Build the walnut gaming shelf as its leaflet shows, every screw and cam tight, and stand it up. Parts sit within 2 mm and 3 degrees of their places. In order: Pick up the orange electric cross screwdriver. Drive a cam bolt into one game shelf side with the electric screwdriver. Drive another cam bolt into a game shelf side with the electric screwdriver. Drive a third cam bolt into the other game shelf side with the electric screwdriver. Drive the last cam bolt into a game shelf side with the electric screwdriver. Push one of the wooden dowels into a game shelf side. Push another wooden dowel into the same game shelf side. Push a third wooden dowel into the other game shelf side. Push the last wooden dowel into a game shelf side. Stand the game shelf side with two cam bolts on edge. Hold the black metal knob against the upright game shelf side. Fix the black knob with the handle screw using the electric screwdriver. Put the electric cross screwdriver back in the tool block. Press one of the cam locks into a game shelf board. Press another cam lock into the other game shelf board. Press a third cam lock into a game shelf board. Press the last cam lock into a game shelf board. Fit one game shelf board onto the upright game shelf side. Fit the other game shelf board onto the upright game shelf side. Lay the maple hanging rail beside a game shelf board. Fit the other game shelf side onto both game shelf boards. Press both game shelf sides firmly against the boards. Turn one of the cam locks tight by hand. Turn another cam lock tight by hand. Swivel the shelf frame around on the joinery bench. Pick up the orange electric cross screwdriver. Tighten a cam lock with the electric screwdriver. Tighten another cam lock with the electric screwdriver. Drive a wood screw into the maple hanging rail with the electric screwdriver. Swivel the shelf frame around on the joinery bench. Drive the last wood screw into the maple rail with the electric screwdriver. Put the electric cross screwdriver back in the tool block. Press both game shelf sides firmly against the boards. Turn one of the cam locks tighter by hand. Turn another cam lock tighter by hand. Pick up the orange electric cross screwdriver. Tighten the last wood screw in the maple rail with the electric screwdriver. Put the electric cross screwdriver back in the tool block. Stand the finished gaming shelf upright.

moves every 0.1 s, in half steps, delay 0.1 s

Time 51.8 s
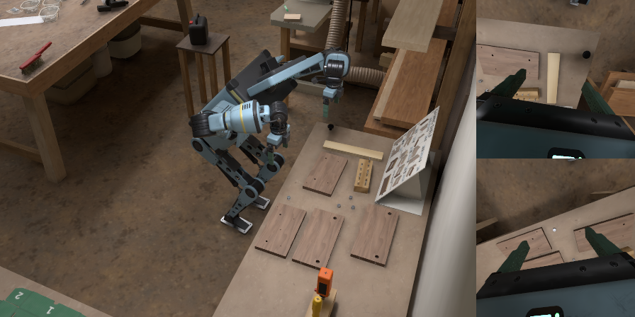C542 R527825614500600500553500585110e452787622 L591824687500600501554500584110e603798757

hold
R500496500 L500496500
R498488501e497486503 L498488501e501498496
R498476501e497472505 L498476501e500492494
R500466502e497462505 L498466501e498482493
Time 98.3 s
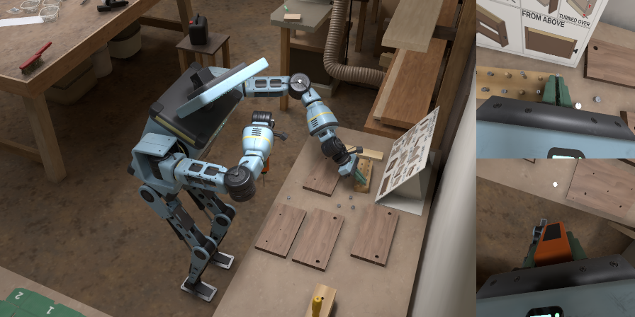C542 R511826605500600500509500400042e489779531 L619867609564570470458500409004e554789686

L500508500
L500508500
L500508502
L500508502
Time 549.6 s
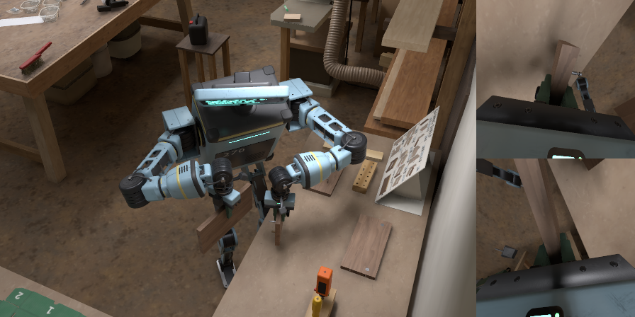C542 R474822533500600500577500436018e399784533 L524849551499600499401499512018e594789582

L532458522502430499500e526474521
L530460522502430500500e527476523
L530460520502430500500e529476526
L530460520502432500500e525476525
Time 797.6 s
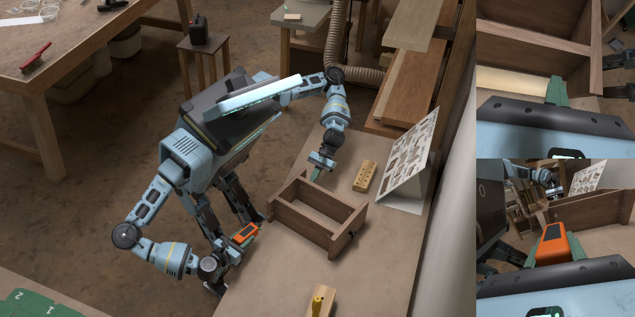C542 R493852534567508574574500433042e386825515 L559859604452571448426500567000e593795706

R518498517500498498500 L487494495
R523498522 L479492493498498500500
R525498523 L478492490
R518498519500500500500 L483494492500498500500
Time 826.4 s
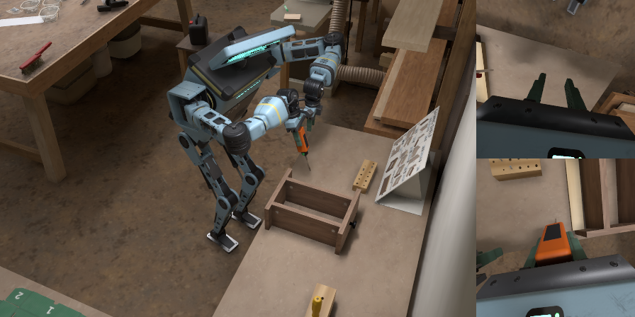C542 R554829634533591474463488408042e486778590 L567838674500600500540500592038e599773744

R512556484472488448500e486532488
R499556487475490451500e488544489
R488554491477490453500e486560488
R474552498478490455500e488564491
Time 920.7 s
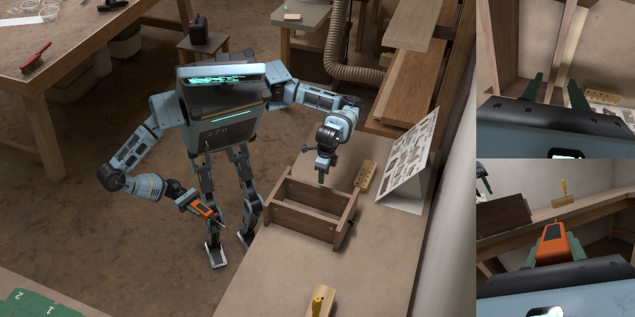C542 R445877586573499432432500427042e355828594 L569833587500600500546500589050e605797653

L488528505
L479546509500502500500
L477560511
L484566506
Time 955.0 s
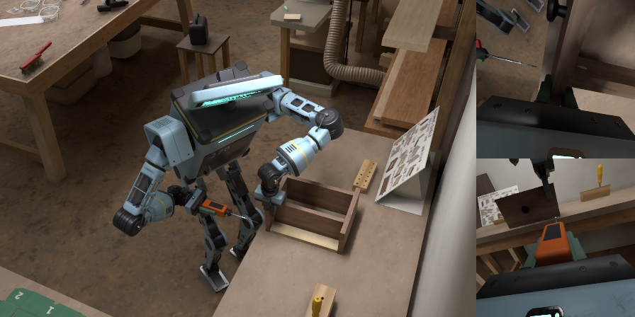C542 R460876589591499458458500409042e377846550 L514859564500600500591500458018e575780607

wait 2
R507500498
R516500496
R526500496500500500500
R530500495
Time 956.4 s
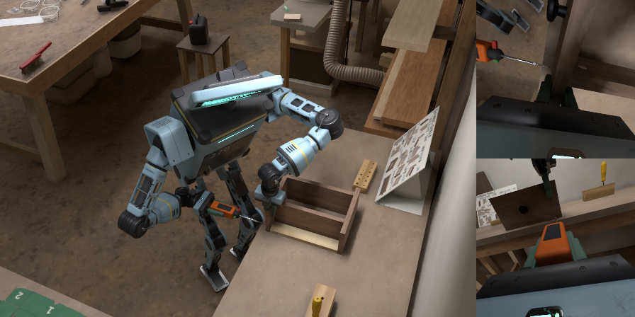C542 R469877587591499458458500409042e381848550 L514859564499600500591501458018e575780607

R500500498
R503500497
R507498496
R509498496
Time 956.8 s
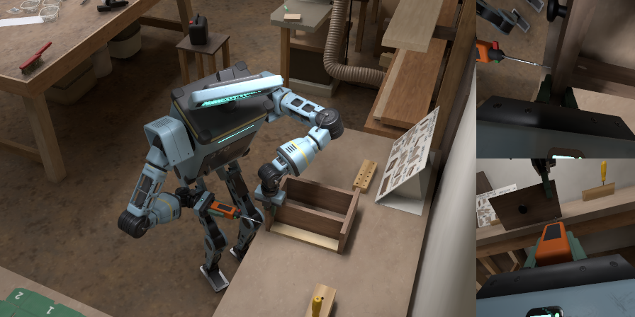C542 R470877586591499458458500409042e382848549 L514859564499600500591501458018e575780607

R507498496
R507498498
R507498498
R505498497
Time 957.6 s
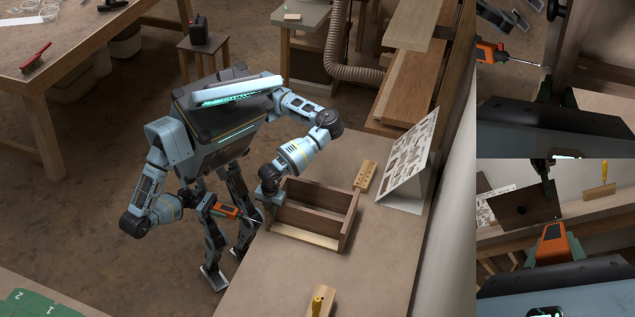C542 R472877585591499458458500409042e383848549 L514859564499600500591501458018e575780607

hold
R502498499
R507498498e510502494
R512498495e514502495
R514498493
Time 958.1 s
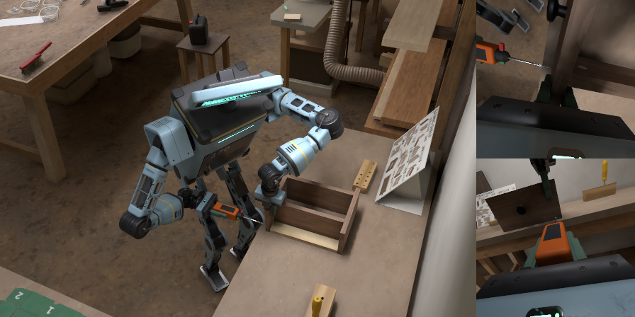C542 R473877585591500458458500409042e384848548 L514859564499600500591501458018e575780607

R514498493
R512500495 L498500501
R514498493 L495500503
R516496492 L491500504
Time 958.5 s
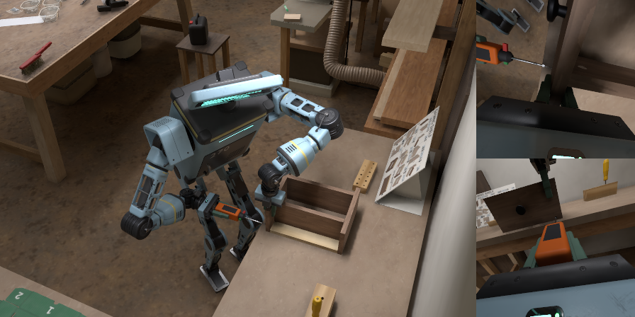C542 R474877584591500458458500409042e385849548 L514859564499600500591500458018e575780608

R519496490 L488500505
L484500506
L484500508
L481500510
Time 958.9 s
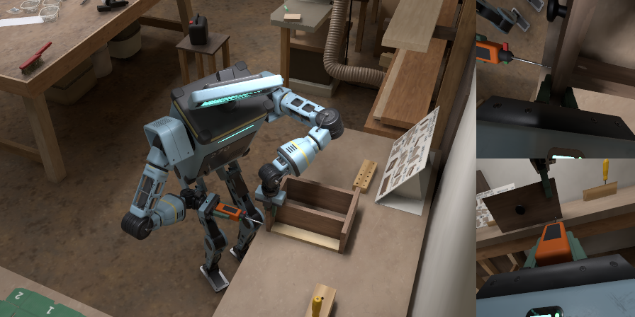C542 R475877584591500458458500409042e385849548 L515859564500600500591500459018e575780607

hold
hold
hold
hold
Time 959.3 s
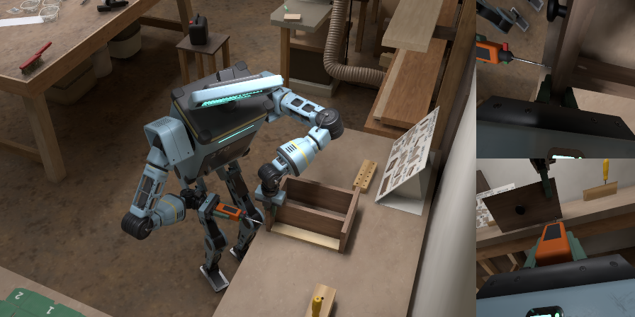C542 R475877584591500458458500409042e385849548 L515859564500600500591500459018e575780607

hold
hold
hold
hold
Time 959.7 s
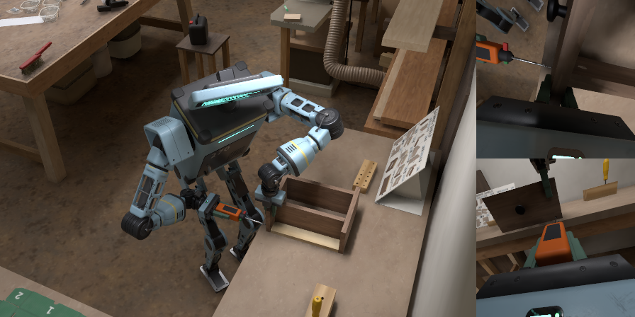C542 R475877584591500458458500409042e385849548 L515859564500600500591500459018e575780607

hold
hold
hold
hold
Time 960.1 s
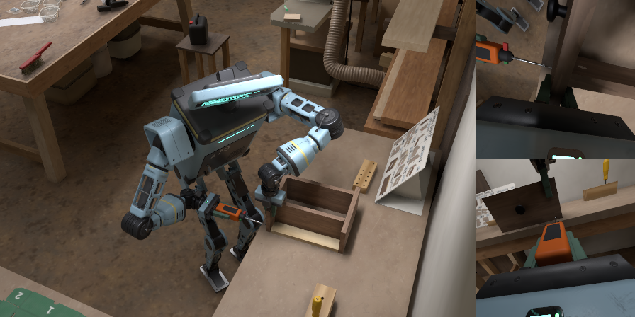C542 R475877584591500458458500409042e385849548 L515859564500600500591500459018e575780607

hold
hold
hold
R519494490
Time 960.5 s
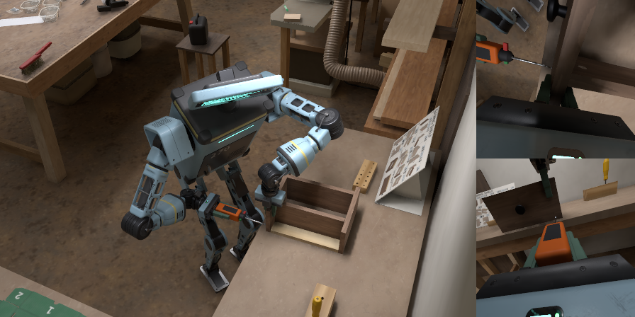C542 R475877584591500458458500409042e385849548 L515859564500600500591500459018e575780607

hold
hold
hold
hold
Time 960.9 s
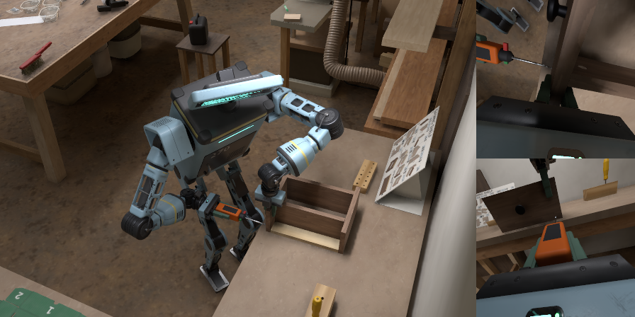C542 R475877584591500458458500409042e385849548 L515859564500600500591500459018e575780607

hold
hold
hold
R519496490
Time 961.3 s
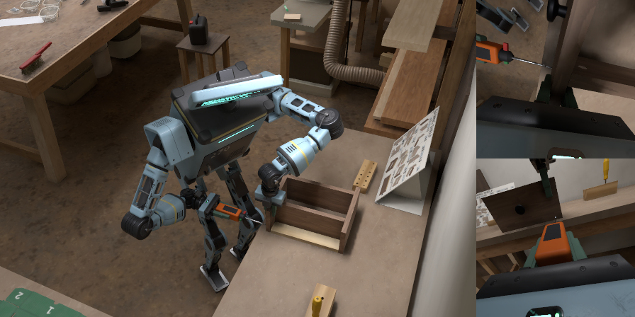C542 R475877584591500458458500409042e385849548 L515859564500600500591500459018e575780607

hold
hold
hold
R519494490
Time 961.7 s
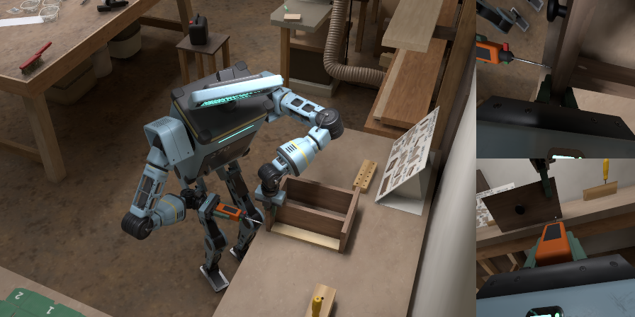C542 R475877584591500458458500409042e385849548 L515859564500600500591500459018e575780607

hold
hold
hold
hold
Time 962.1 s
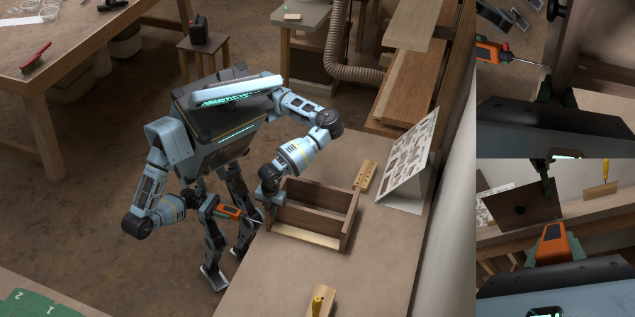C542 R475877584591500458458500409042e385849548 L515859564500600500591500459018e575780607

hold
hold
hold
R516494492 L486500507
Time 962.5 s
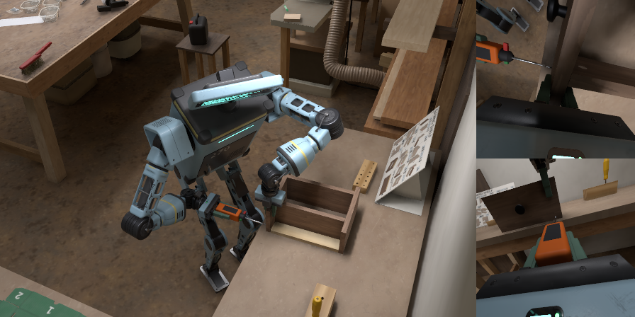C542 R475877584591500458458500409042e385849548 L515859564500600500591500459018e575780607

R514494493 L490500506
R507494496 L493500504
R500494498 L495500503
R498494500
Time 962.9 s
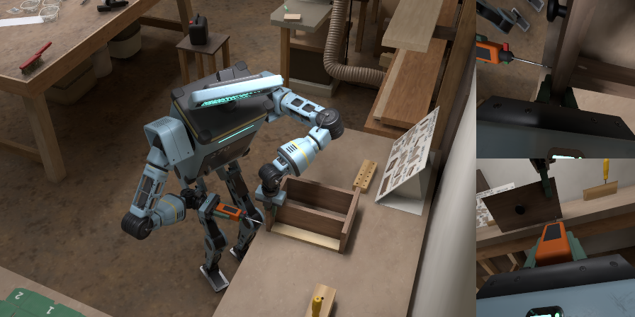C542 R475877584591500458458500409042e385849548 L515859564499600500591500459018e575780608

hold
R502498499
R507498498 L493500502
R511498497 L491500504
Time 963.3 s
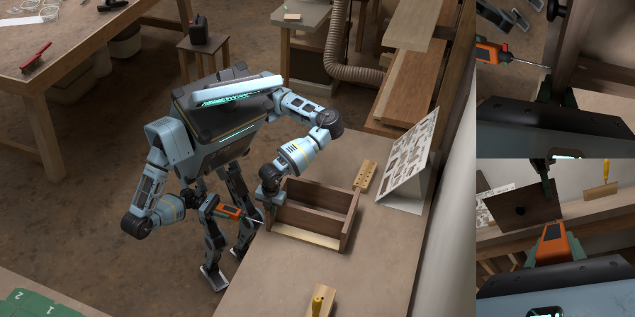C542 R475877584591500458458500409042e385848548 L515859564499600500591500459018e575780608

R514496493 L488500505
L486500507
R515496491 L484500508
R516496492 L482500508
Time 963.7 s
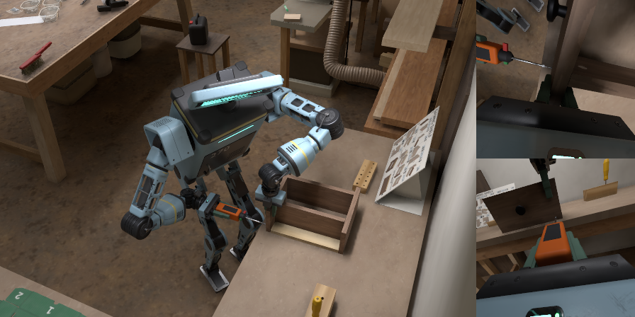C542 R475877584591500458458500409042e385849548 L515859564499600500591500459018e575780608

hold
hold
hold
hold
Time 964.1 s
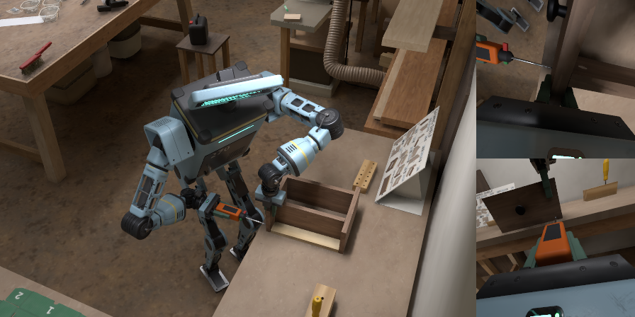C542 R475877584591500458458500409042e385849548 L515859564500600500591500459018e575780607

hold
hold
hold
hold
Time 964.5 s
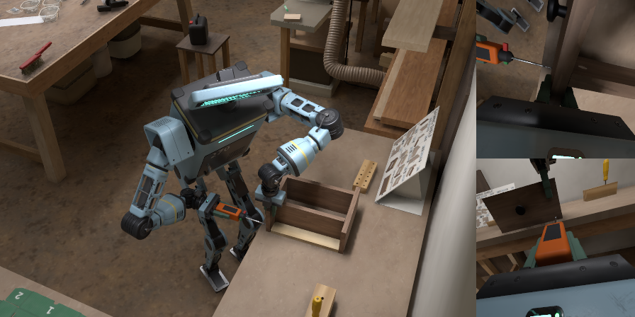C542 R475877584591500458458500409042e385849548 L515859564500600500591500459018e575780607

hold
hold
hold
hold
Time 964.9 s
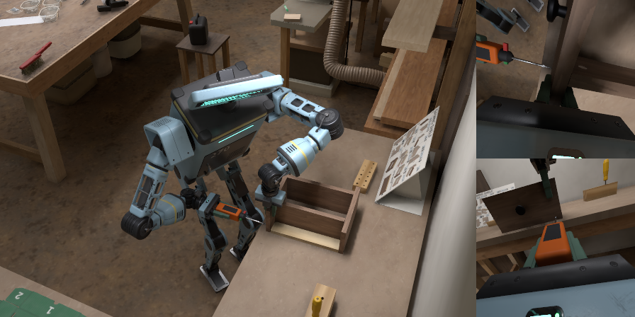C542 R475877584591500458458500409042e385849548 L515859564500600500591500459018e575780607

hold
hold
hold
hold
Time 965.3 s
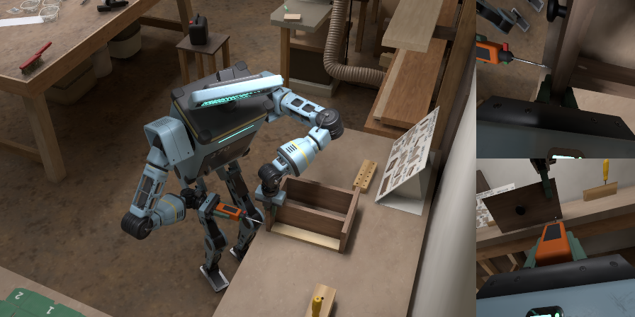C542 R475877584591500458458500409042e385849548 L515859564500600500591500459018e575780607

hold
hold
hold
hold
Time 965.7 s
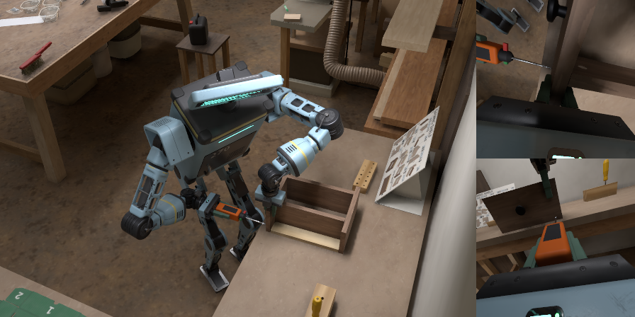C542 R475877584591500458458500409042e385849548 L515859564500600500591500459018e575780607

hold
hold
R519496490
hold
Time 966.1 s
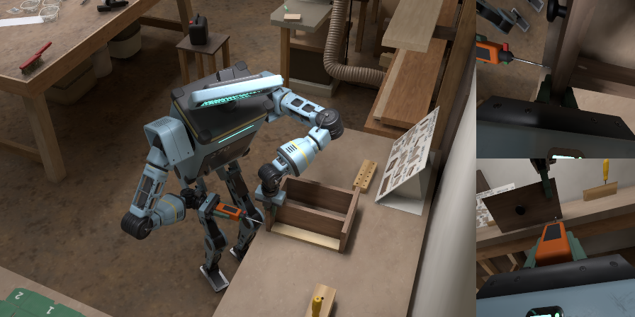C542 R475877584591500458458500409042e385849548 L515859564500600500591500459018e575780607

R519494490
hold
hold
hold
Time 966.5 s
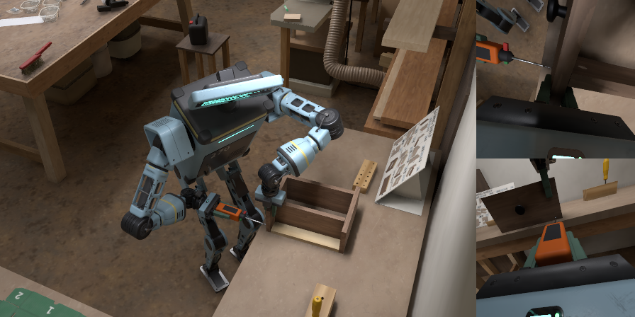C542 R475877584591500458458500409042e385849548 L515859564500600500591500459018e575780607

hold
hold
R519494490
hold
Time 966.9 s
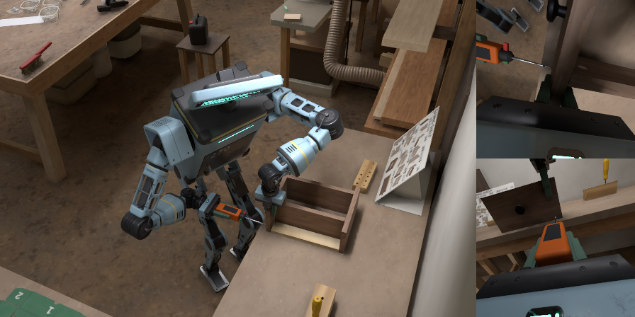C542 R475877584591501458458500409042e385849548 L515859564500600500591500459018e575780607

hold
hold
hold
hold
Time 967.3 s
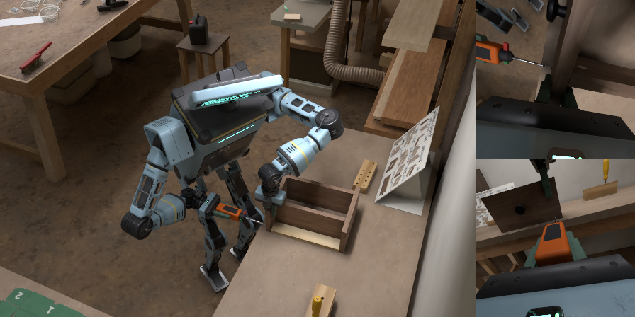C542 R475877584591501458458500409042e385849548 L515859564500600500591500459018e575780607

R516494492 L484500506
R512494493 L488500505
R505496495 L493500504
R500498498 L495500503
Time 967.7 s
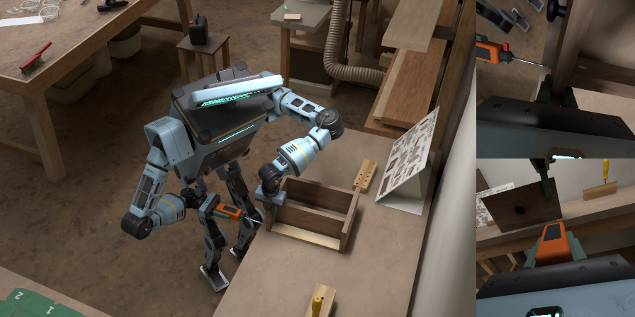C542 R475877584591500458458500409042e384849548 L515859564500600500591500459018e575780608

R498500501
hold
R500500500
R505498497 L493500502
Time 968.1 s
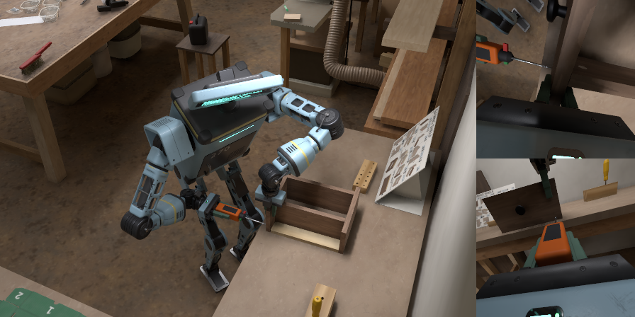C542 R475877584591499458458500409042e384849548 L515859564500600500591501459018e575780608

R509498496 L491500502e495492497
R512498495 L489500503e491492494
R514498493 L486500505e491494494
R515496491 L484500506
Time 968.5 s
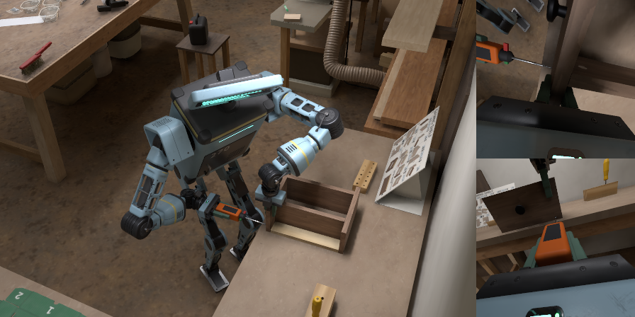C542 R475877584591499458458500409042e385849548 L515859564500600500591500459018e575779608

hold
L482500508
hold
hold
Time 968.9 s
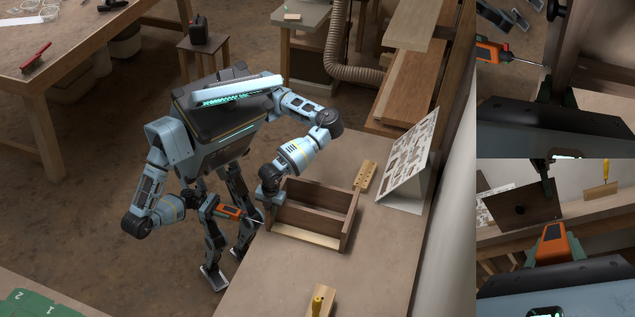C542 R475877584591500458458500409042e384849548 L515859564500600500591500459018e575779607

hold
hold
hold
hold
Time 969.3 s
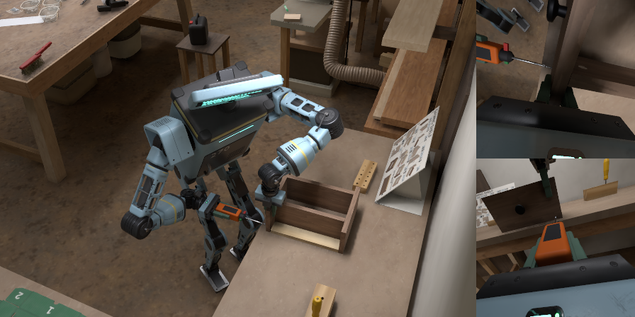C542 R475877584591500458458500409042e384849548 L515859564500600500591500459018e575779607

hold
hold
hold
hold
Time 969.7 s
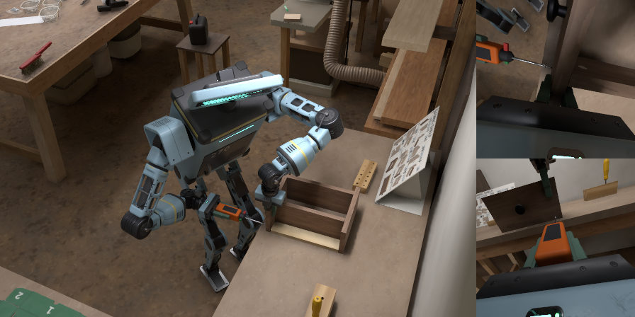C542 R475877584591500458458500409042e384849548 L515859564500600500591500459018e575779607

hold
hold
hold
hold
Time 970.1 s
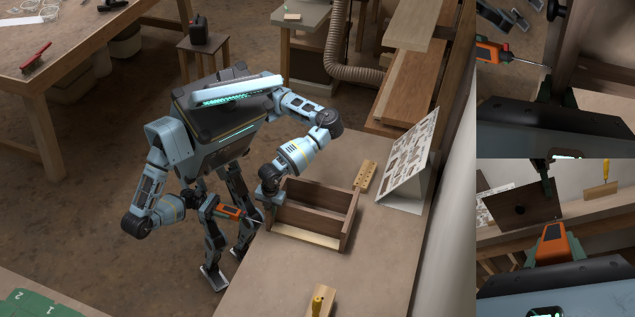C542 R475878584591500458458500409042e384849548 L515859564500600500591500459018e575779607

hold
hold
R519494490
hold
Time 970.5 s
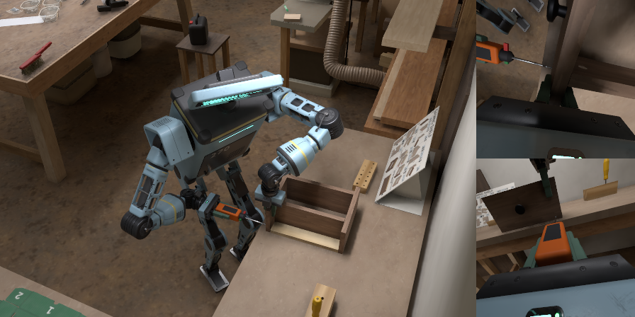C542 R475878584591500458458500409042e384849548 L514859564500600500591500459018e575779607

hold
hold
hold
hold
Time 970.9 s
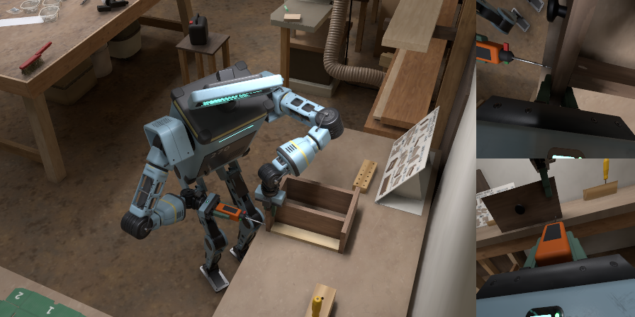C542 R475878584591500458458500409042e384849549 L514859564500600500591500459018e575779607

hold
hold
R519494488
hold
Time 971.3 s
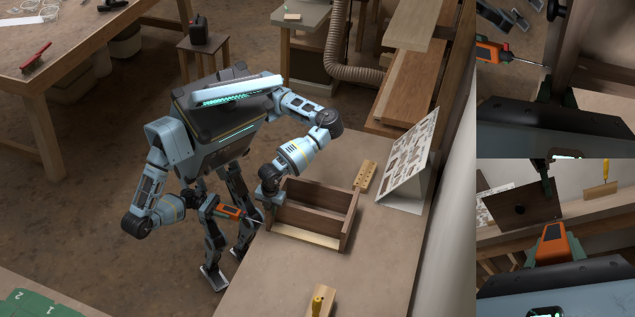C542 R475878584591500458458500409042e384849548 L515859564500600500591500459018e575779607

hold
hold
hold
R519494490
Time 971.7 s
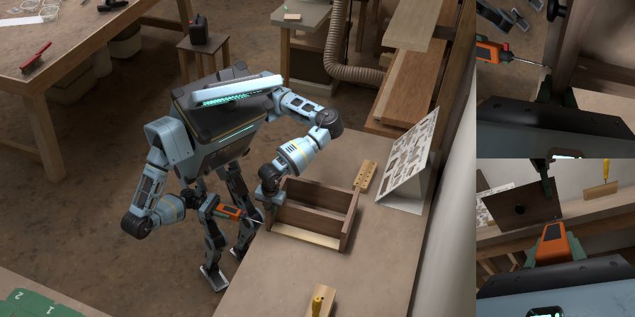C542 R475878584591500458458500409042e385849548 L515859564500600500591500459018e575779607

hold
hold
hold
hold
